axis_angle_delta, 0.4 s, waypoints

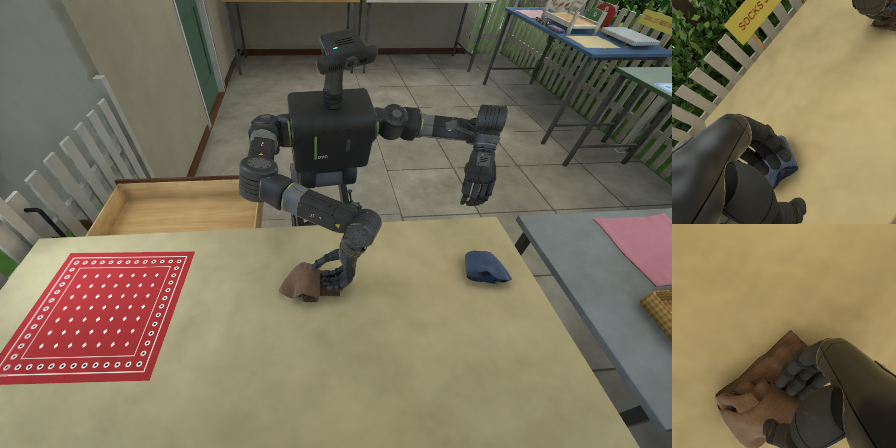R 554 -119 176, -14 -82 -55, 9 55 -83, 35, tips 15 22 124, 21 72 125, 4 71 125, -13 72 121, -27 74 109. L 443 335 296, 1 0 -100, -91 42 -1, 40, tips 15 -19 124, 21 -74 125, 4 -74 125, -12 -74 122, -28 -77 109. Base. Camera 1059 -189 902, -68 15 -72, 19 98 2

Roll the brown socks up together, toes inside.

right position: 0.1 0.3 4.5; rotation: 0.98 -0.17 0.01 13.3; gripper: 3.5; thumb: 0.0 -0.1 0.0; index: 0.0 0.1 0.0; middle: 0.0 0.0 0.0; ring: 0.0 0.0 0.0; little: 0.0 0.0 0.0
left position: 0.0 0.0 0.0; rotation: 0.88 -0.47 -0.02 0.1; gripper: 4.0; thumb: 0.0 0.0 0.0; index: 0.0 0.0 0.0; middle: 0.0 0.0 0.0; ring: 0.0 0.0 0.1; little: 0.0 0.0 0.0
base: 0.0 0.0 0.0
